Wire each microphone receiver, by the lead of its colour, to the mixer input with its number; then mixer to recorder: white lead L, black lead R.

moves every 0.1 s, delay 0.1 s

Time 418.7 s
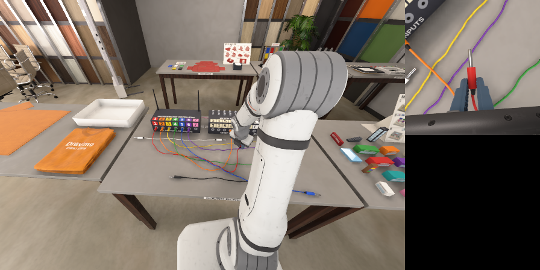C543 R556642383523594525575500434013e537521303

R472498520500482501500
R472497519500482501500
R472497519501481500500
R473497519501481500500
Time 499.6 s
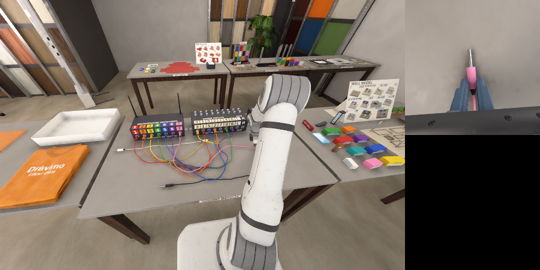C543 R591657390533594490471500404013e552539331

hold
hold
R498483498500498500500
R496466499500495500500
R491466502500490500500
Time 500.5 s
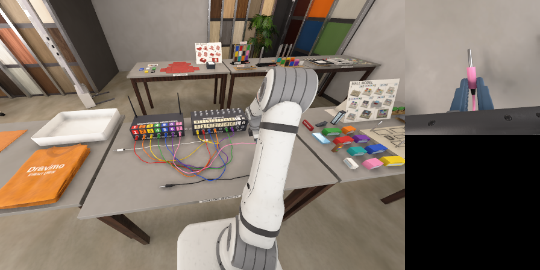C543 R585645391535594497492499400013e548532323

R483497506500481501500
R482498506500480500500
R482497505501480500500
R482497505500481501500
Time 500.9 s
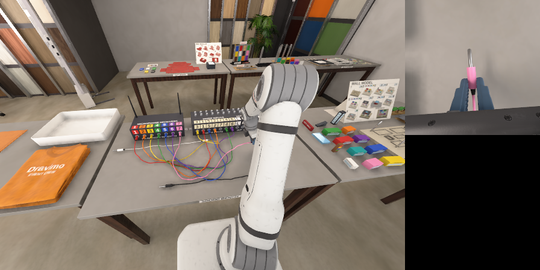C543 R578644393533594507521500402013e544530320

R482496505500481501500
R482497505500481500500
R482497505500481500500
R482497505500481501500
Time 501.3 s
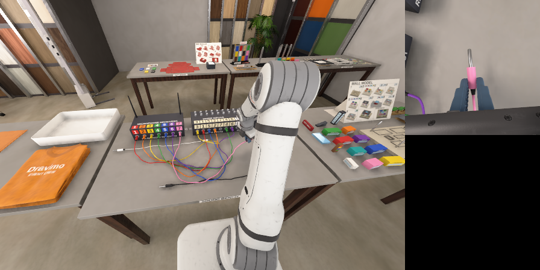C543 R569643396529594517551500414013e541527316

R482497505500481501500
R481497505500480500500
R481497505500480500500
R481496505500481501500
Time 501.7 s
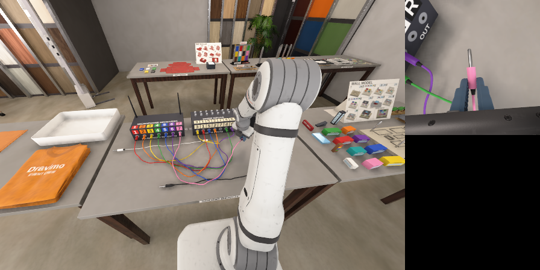C543 R562642398524594524571500429013e540526314

R481496504500481501500
R481497504500481500500
R481497504500481500500
R481497504500480500500
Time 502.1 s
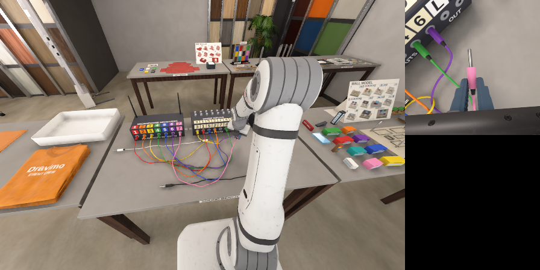C543 R554640399516594529588500452013e538525312

R481497504500480501500
R481497504500481501500
R481496505500481500500
R481496504500480500500
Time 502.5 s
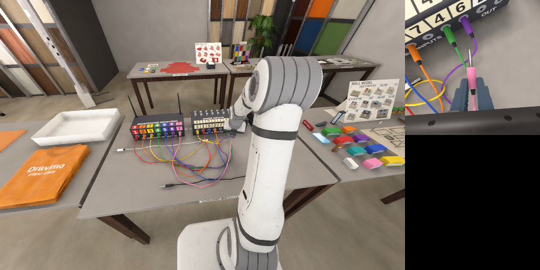C543 R546639401507594533598500479013e537525311

R481498505500481500500
R483505509500483500500
R486513514500487500500
R491520517500492501500
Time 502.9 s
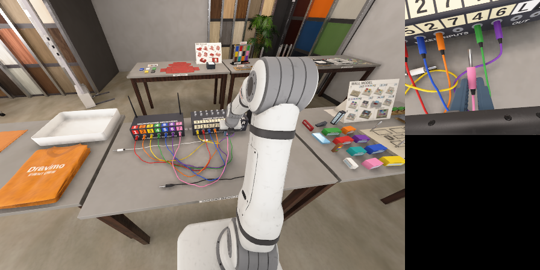C543 R538639404499594533600500506013e536525313

R495521516
R498514510
hold
R500499500
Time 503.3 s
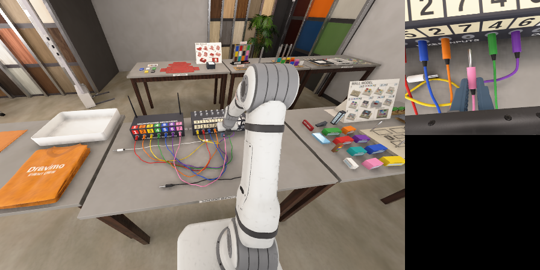C543 R536647410495594533599500513013e536530321

hold
hold
R500502504500500499500
R499504507
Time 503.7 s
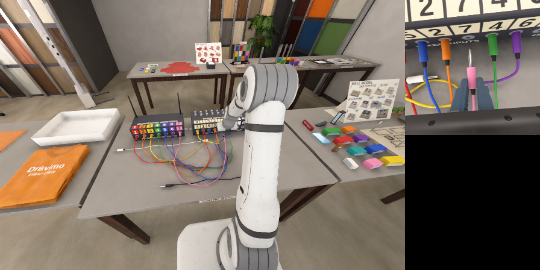C543 R536646410495594533599500513013e536530321

R498505509
R498504508499499500500
R499502508
R499501509500500500500
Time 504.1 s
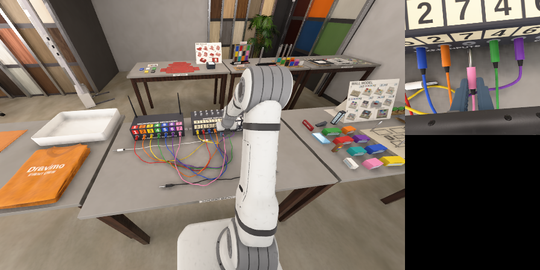C543 R535648413496595532599500513013e535532325

R499500511
R498500513
R498500515
R498500515
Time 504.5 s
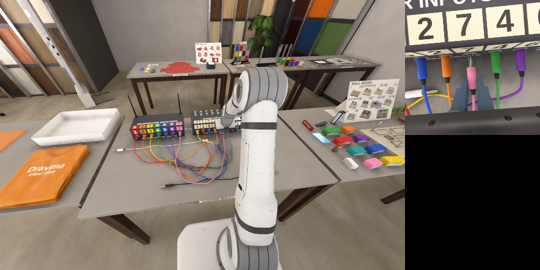C543 R534648418496595532599500513013e535534328

R498500516
R498500517
R498500519
R498500514
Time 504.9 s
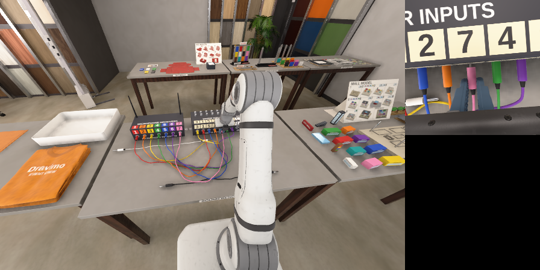C543 R534648423496595531599500513013e535537332

R499500512
hold
hold
R500500505
R500499499
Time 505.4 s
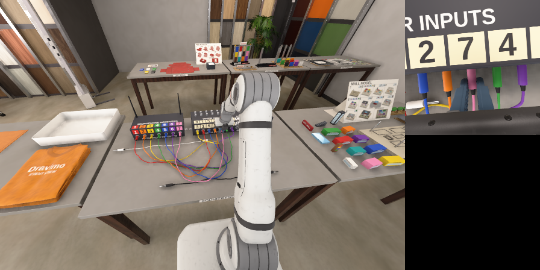C543 R534649424496595530599500513013e535537333

R501499498
R501499498501500500511
hold
R500499498
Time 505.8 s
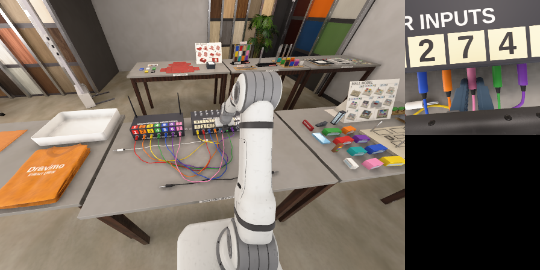C543 R534649422496595532599500513016e535537331

hold
hold
hold
R498482495500499500500
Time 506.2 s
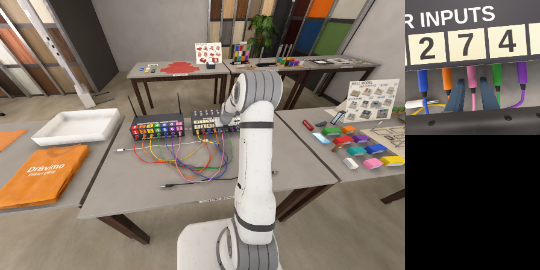C543 R534649422496595532599499513024e535536330

R492466490500497500500
R474468486501492500500
R455484487500487500500
R444496490500484500500
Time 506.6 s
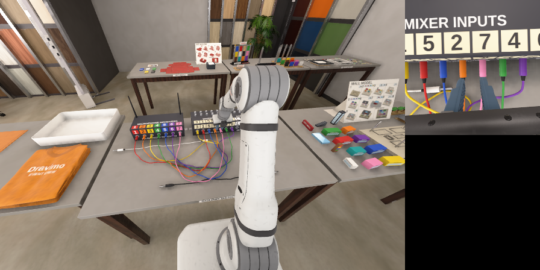C543 R526638418494594532598499521024e533531324

R442500490500483500500
R442500490500483501500
R442501490500483501500
R443501490500483501500
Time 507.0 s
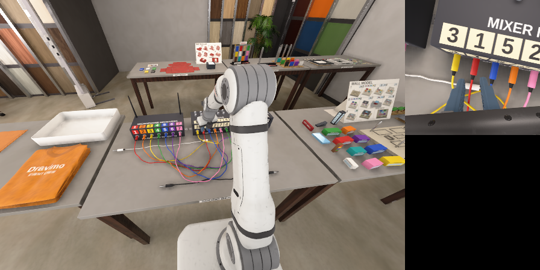C543 R502638414486594530590499544024e525530321

R443501489500484500500
R442501489500484500500
R442501489500483501500
R443501490500483501500
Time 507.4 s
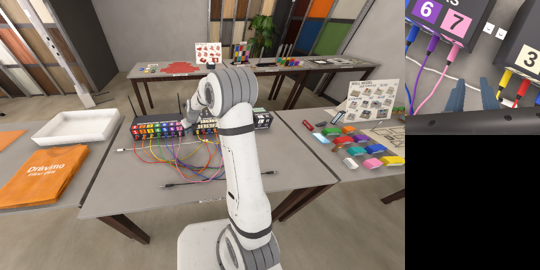C543 R478638409480595526576499565024e516532321

R443501490500483501500
R442502489500483501500
R443501489500483501500
R444501489500483501500
